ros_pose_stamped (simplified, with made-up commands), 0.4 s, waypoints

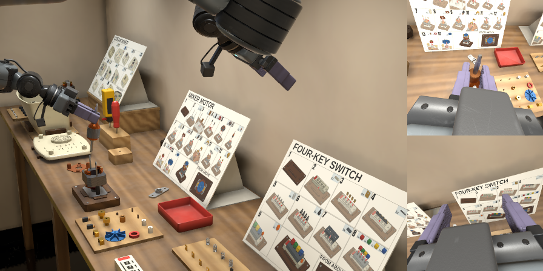R 471 -281 477, 74 -15 -65, -28 -95 -9, 94. L 392 362 260, 73 -45 -52, -52 -85 0, 21. Base. Camera -417 -1061 720, 63 72 -31, 75 -66 0
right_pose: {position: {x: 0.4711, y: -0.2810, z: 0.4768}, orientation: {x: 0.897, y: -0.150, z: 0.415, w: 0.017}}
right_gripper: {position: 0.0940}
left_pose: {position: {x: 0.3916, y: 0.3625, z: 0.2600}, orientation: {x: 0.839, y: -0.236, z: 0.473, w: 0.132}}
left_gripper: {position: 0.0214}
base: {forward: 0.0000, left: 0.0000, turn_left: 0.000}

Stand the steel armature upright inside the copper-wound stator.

right_pose: {position: {x: 0.4715, y: -0.2809, z: 0.4771}, orientation: {x: 0.897, y: -0.150, z: 0.416, w: 0.017}}
left_pose: {position: {x: 0.3668, y: 0.3495, z: 0.2152}, orientation: {x: 0.812, y: -0.102, z: 0.570, w: 0.074}}
left_gripper: {position: 0.0103}
